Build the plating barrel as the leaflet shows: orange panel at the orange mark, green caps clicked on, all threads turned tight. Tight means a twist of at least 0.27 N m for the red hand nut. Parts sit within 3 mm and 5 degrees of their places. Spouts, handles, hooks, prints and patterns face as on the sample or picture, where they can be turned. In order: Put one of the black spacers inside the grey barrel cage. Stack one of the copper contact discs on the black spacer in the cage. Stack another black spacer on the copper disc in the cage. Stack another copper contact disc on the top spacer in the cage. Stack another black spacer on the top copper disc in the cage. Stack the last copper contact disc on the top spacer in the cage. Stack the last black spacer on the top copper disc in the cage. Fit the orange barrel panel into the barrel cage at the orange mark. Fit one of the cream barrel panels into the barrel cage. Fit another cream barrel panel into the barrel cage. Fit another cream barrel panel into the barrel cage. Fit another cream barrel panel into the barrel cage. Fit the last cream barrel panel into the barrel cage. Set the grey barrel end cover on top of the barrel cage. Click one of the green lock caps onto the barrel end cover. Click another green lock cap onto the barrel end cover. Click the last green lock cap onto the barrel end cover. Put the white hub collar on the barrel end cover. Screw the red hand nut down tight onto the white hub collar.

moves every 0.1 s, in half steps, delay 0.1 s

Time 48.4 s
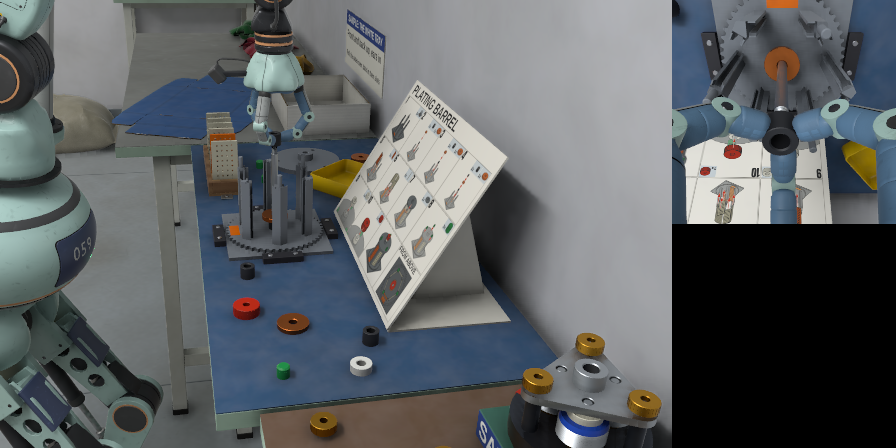C525 R477597534500600500532500595016t500481632i513507632m487507632e409480530

R500530500
R500544500
R500556500
R500562500
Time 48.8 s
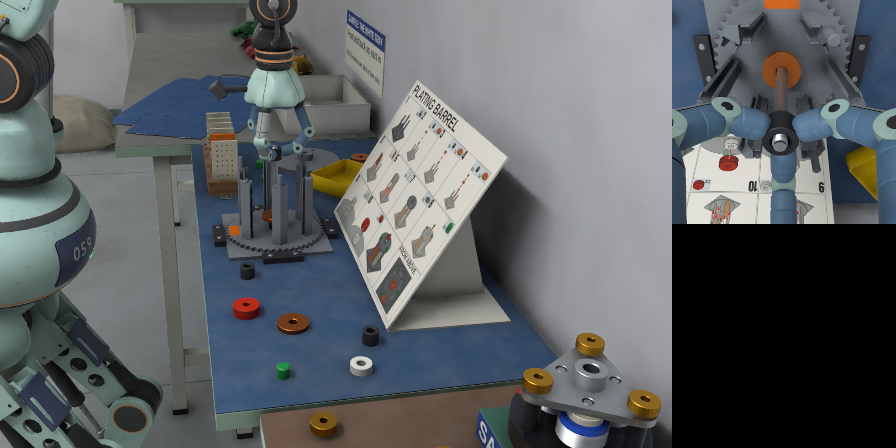C525 R477604534500600500532500595016t500481632i513507632m487507632e414482530

R500560500
R500546500
R500526500
R500512500
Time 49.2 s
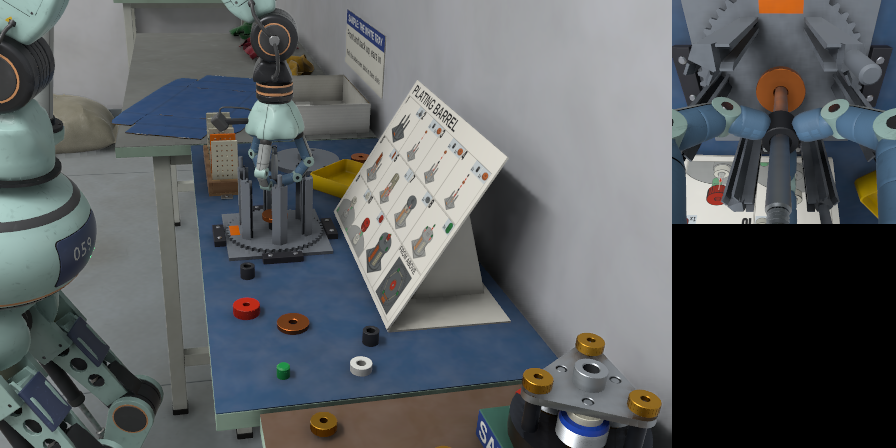C525 R477616534500600500532500595016t500481632i513507632m487507632e422486531

hold
hold
Ri492494494
Rt500504498i494496495m506497496
Rt500501500i498498499m502499499
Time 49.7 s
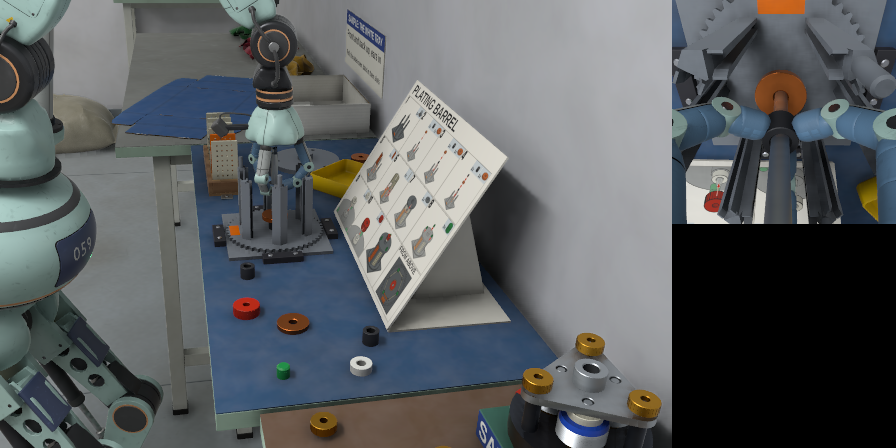C525 R477618534500600500532500595016t500481632i513507632m487507632e423487531

R500498500t500499500i501501500m499500500
Rt500497500i503502500m497502500
R500498500t500495500i504503500m495503500
R500490500t500486501i516510501m484510501
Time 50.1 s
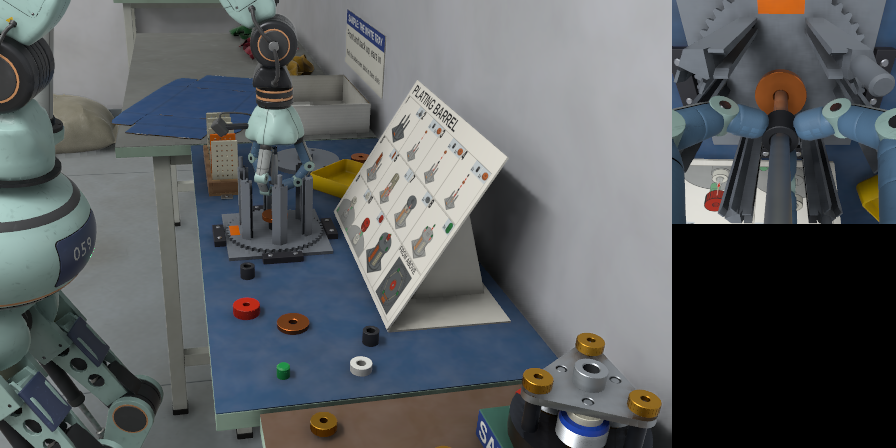C525 R477617534500600500532500595020t500480632i514508632m485508632e423487531

R500476500t500488502i514508502m486508502
R500450500m490506502
R500426500i504502501
R497410500
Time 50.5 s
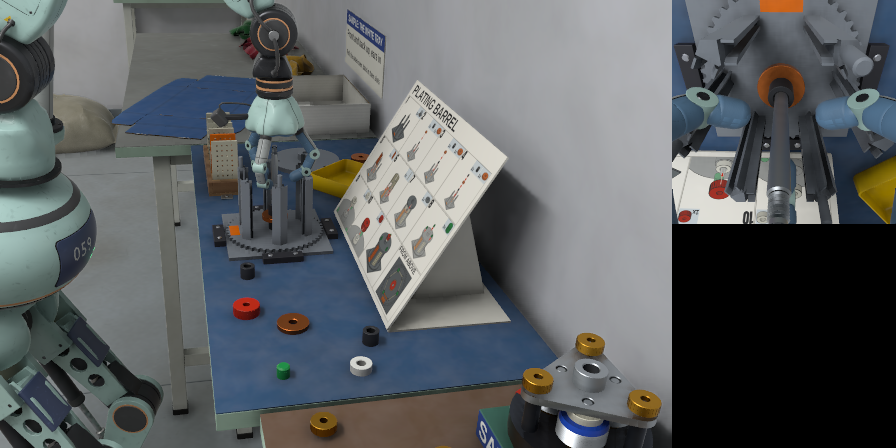C525 R477611534500600500532500595049t500467634i528516634m472516634e418484530

R501406494
R505422466500502500500
R509448437500506500500
R512486415500508500500
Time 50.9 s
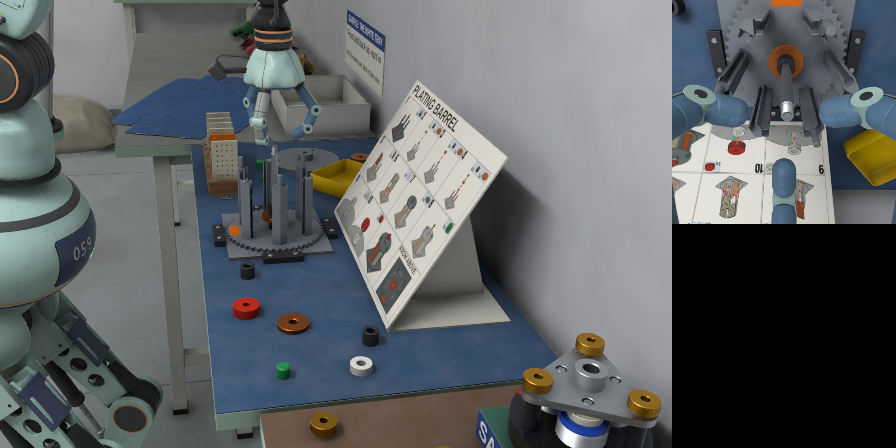C525 R478593531501600500532500595051t500466634i529517634m471517635e407479529

R515518405498506501500
R515536405498506501500
R515544408500508500500
R513550409500508500500
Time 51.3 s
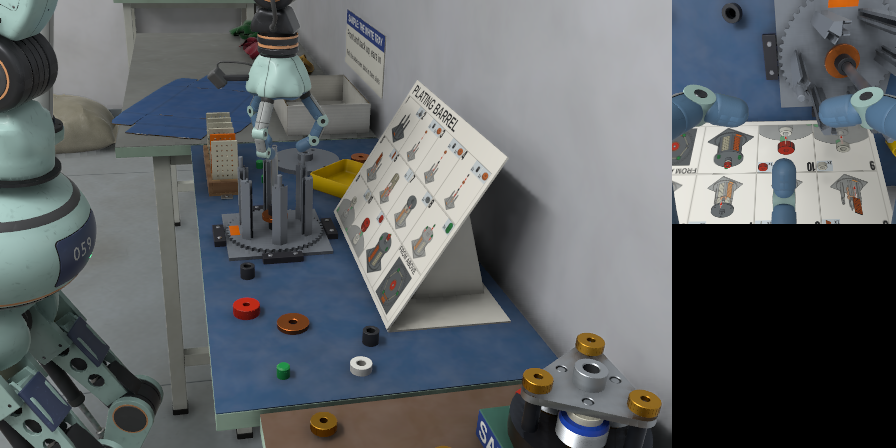C525 R481594512500600500537500593051t500466634i529517634m471517635e411481525

R513552412497506500500
R512554415497506500500
R513556416497506500500
R512560417497508500500
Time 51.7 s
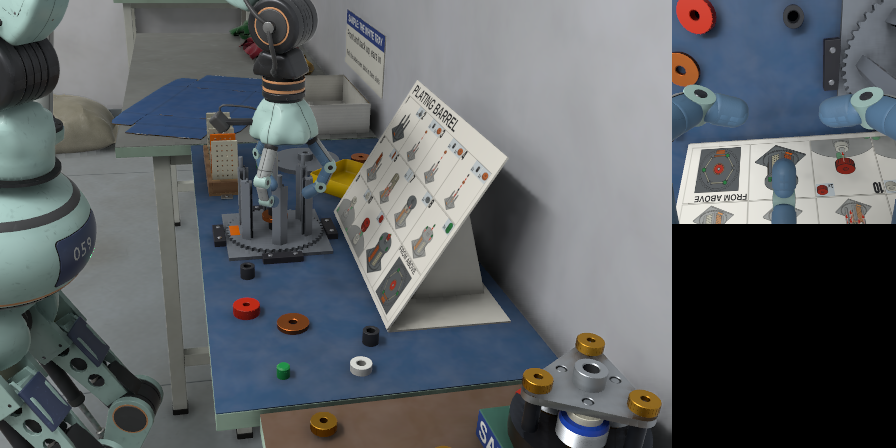C525 R483605492500600501542499591051t500466634i529517634m471517635e421487516

R513562419499508498500
R513564422499506498500
R512566425499506498500
R509566434500506500500
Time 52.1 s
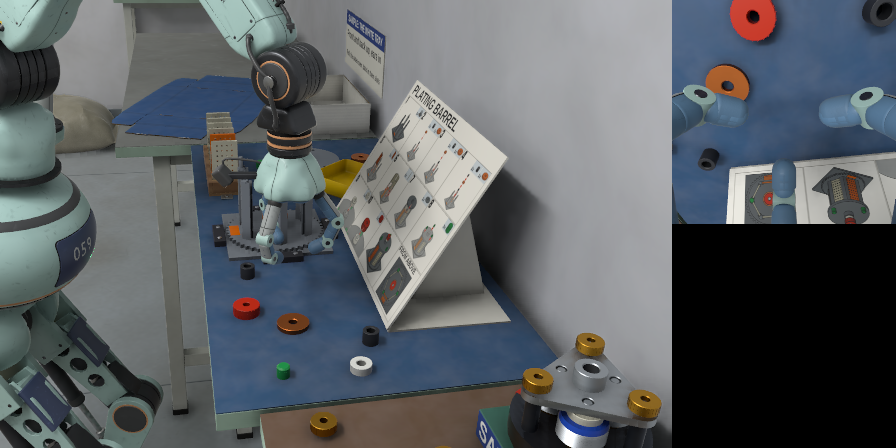C525 R486619475500600501547500588051t500466634i529517634m471517635e431497506

R508562447498506501500
R505548466497504500500
R501530484
R499514496499502498500
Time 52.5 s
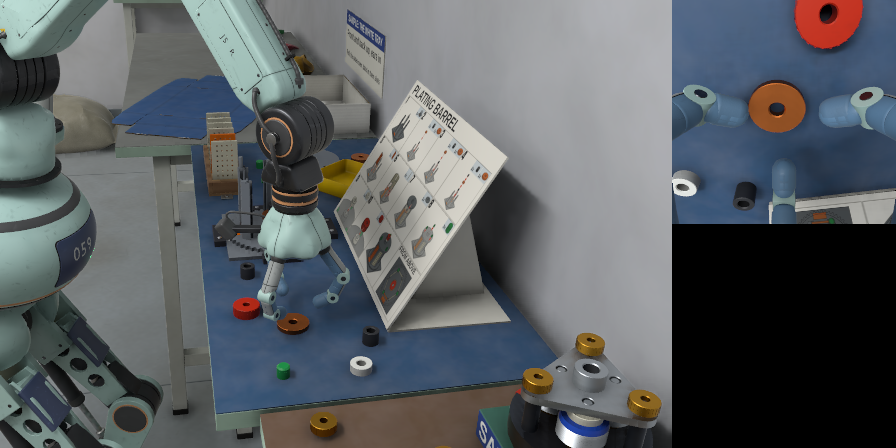C525 R488632463499600500550500586051t500466634i529517634m471517635e438507497

hold
hold
hold
R500502500
R500506500
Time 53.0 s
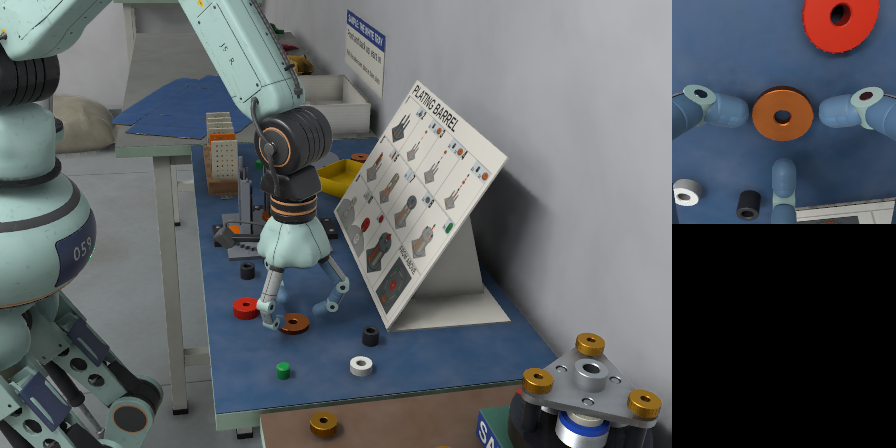C525 R488634462500600500551500586051t500466634i529517634m471517635e438508496

R500508500
R501508502
R501510502
R500510500
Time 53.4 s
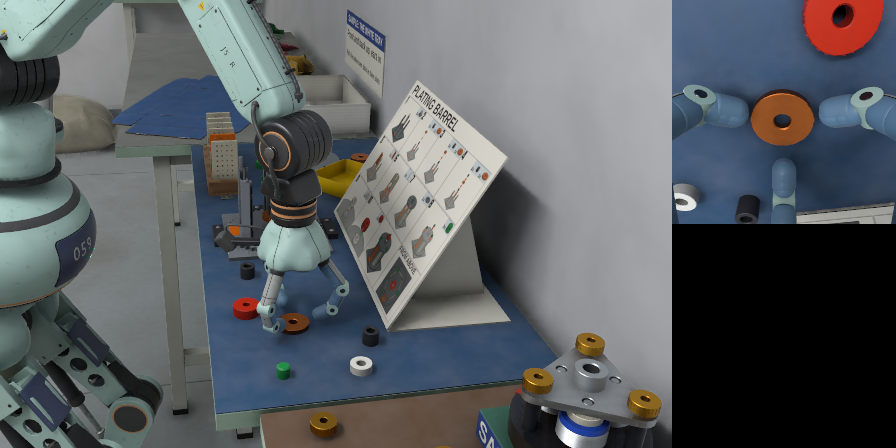C525 R488635462500600500551500586051t500466634i529517634m471517635e439509496

R500510500
R500510500
R500510500
R500510500
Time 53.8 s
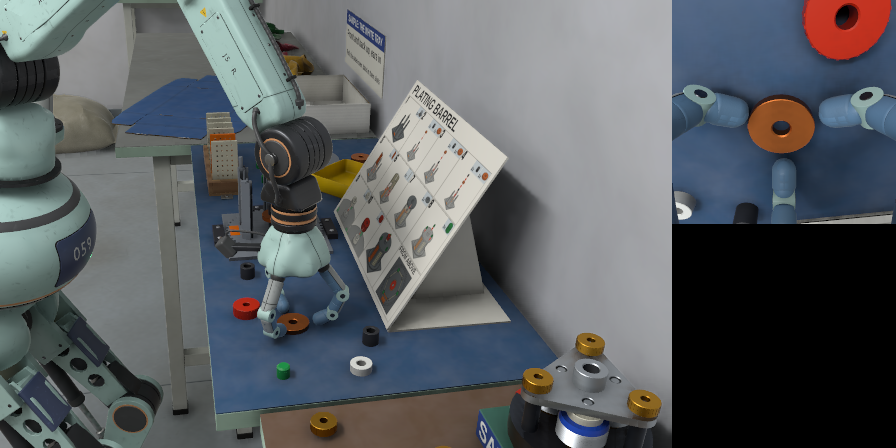C525 R488638463500600500551500586051t500466634i529517634m471517635e440510495

R500508500
R500500500
Rt500501500
hold
hold
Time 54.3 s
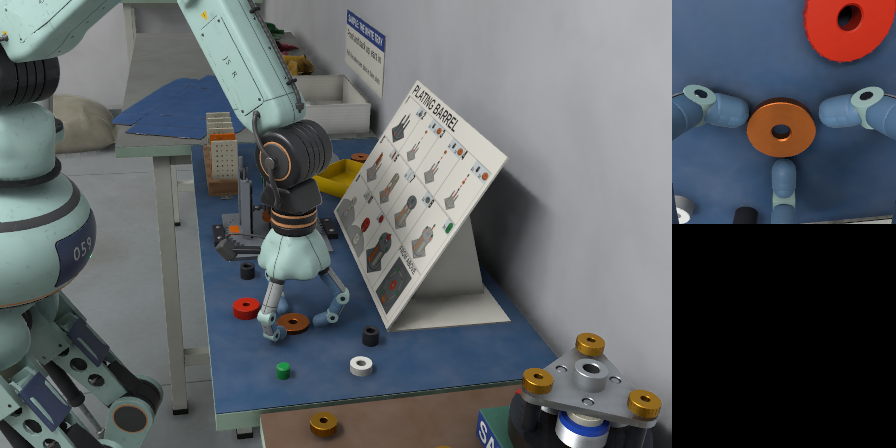C525 R488638463500600500551500586051t500467634i529517634m471517634e440511495

Rt500499500
Rt500499500
Rt500505498i496498498m504498498
R500506500
R500510500i496498499
R500510500t500497501i495497500m505497500
R500512500
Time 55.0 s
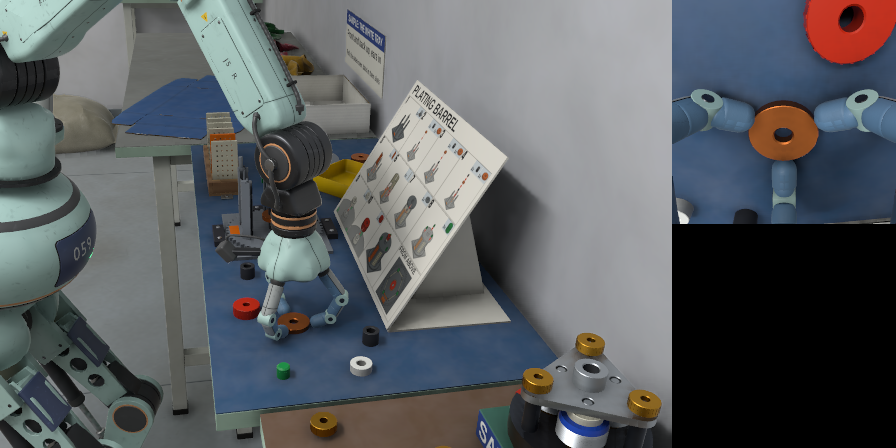C525 R488639463500600500551500586043t500471632i526515632m474515632e440511495

R500514500i500500501m501499501
R499516498t500500501i498500499m502499499
Rt500504499i494498497m506497497
Rt500506499i490495496m510495496
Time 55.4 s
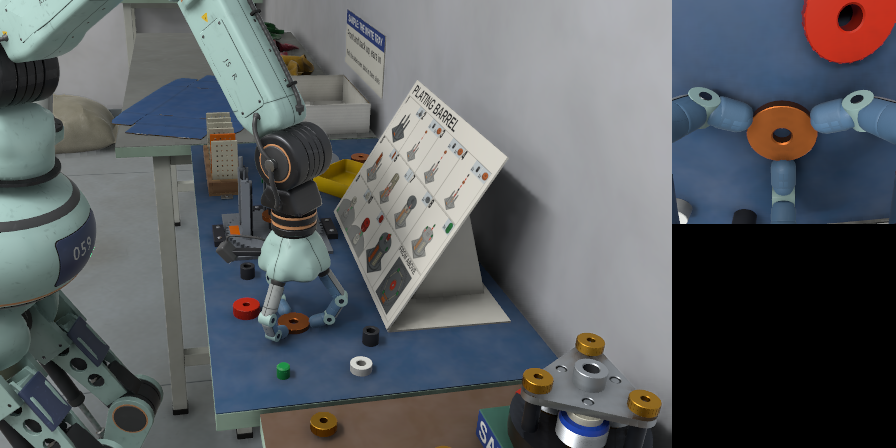C525 R488639463500600500551500586041t500470632i524513631m476514632e441511495

Rm509495496
hold
Ri492495497
R500510500
R500504500
R500494500
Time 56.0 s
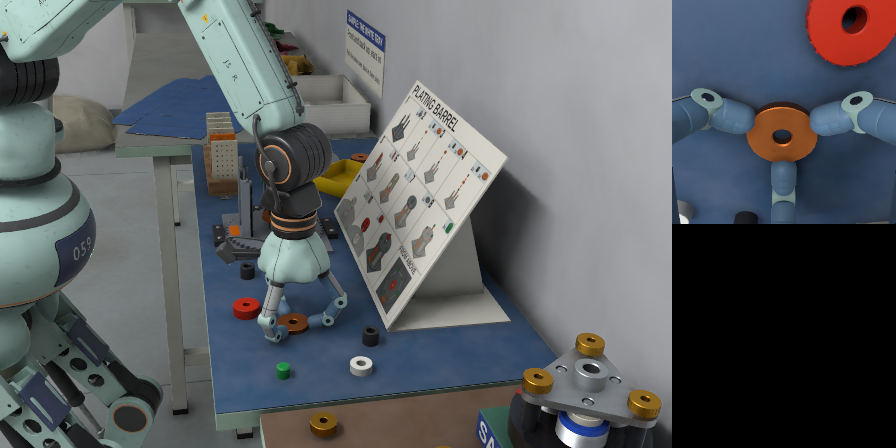C525 R488639462500600499551500586039t500471631i523513630m477513631e441511495

R500478500
R499460506i491496496
R497438517500496500500
R495422534500494500500
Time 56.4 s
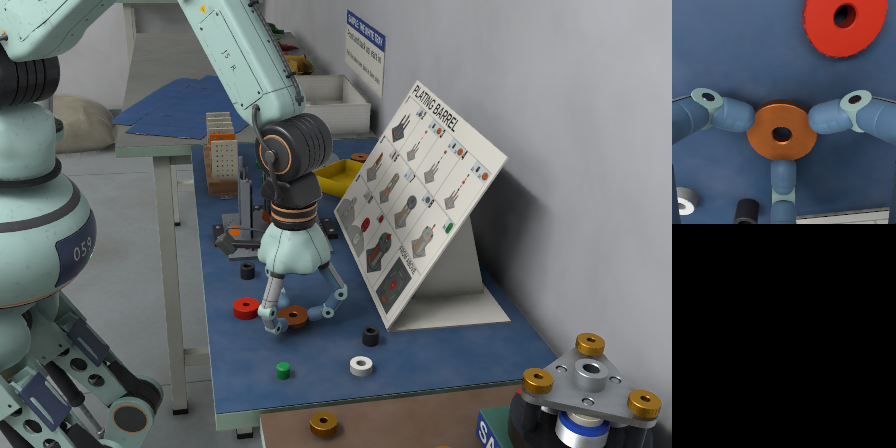C525 R488635463500600500551500586039t500471633i524512631m477513631e439508496

R493414552500494500500t500505497
R491418566500494500500
R490424574501494502500
R487428581501492502500
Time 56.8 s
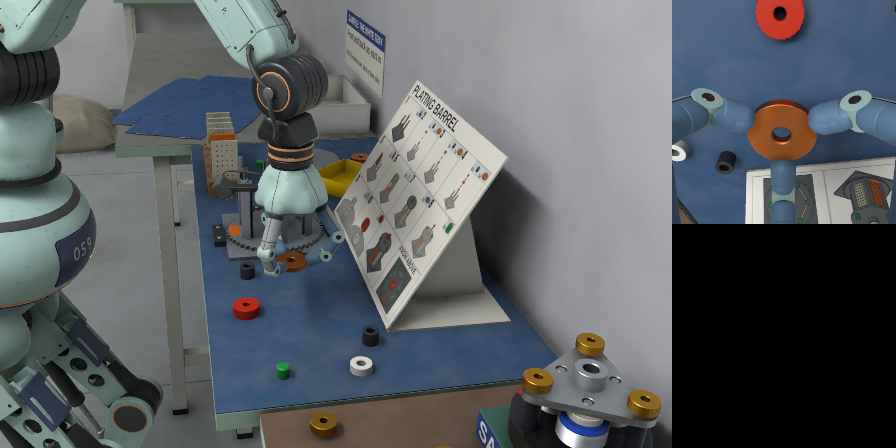C525 R487617473501600499547500588039t500471632i523512631m477513631e430496506

R488434585501492502500
R487438588503494500500
R487442591503494500500
R485448592500492500500
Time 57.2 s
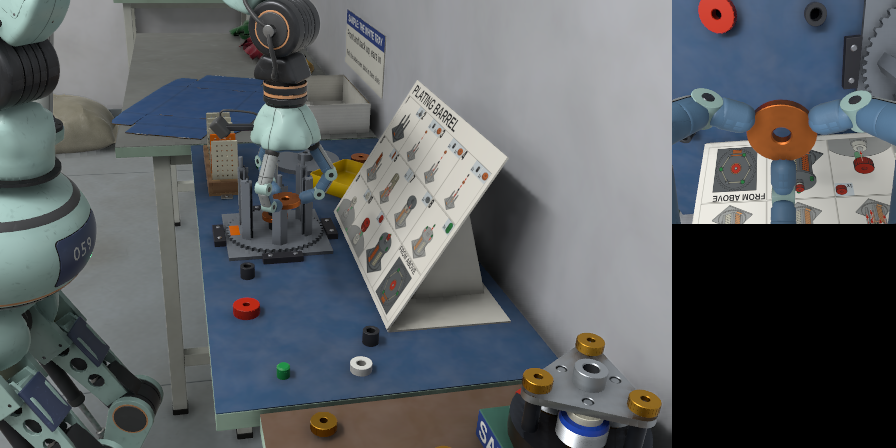C525 R484602491500600500542500591039t500471632i523512631m477513631e420486517

R486452597500492500500
R487458598501494502500
R486466599501494502500
R486480599503494500500
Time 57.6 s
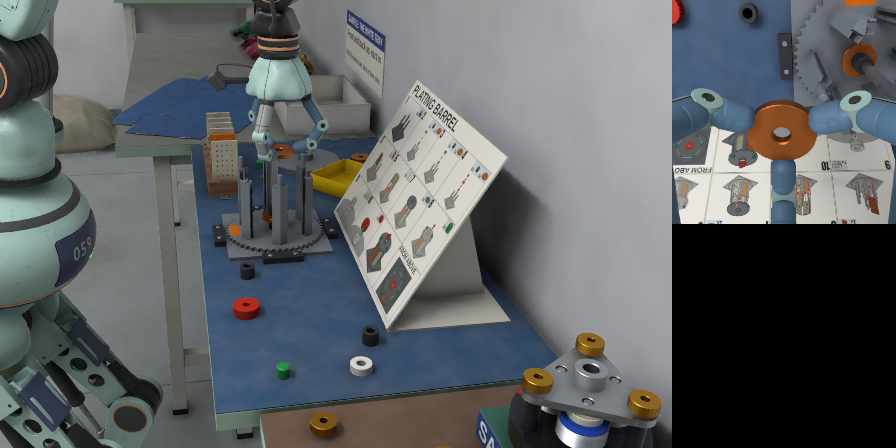C525 R480592512500600499537501593039t500471632i523512631m477513631e409480525

R486504594503494500500
R491522576503494500500
R496530542m508496497
R499526516501498502500
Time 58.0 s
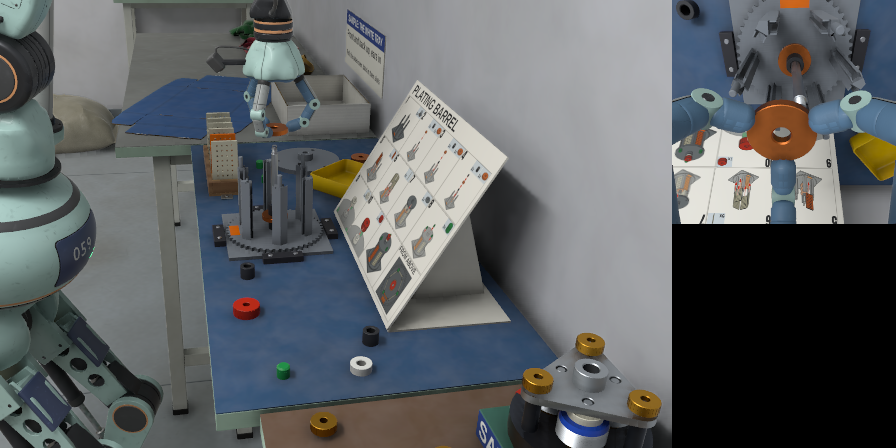C525 R477591532500600499533500594039t500471632i523512631m477513631e406479530

R500516503
hold
R500500500502500499500
hold
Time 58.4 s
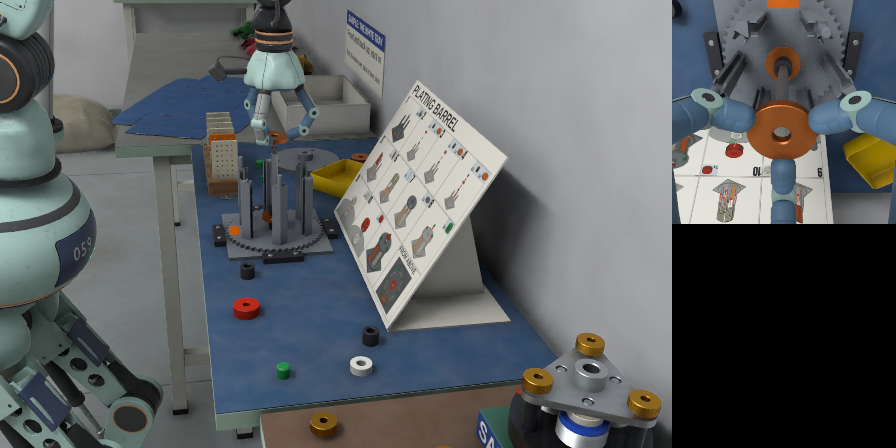C525 R477595534500600500532500595039t500471632i523512631m477513632e408480530

hold
R500506500
R500514500
R500520500
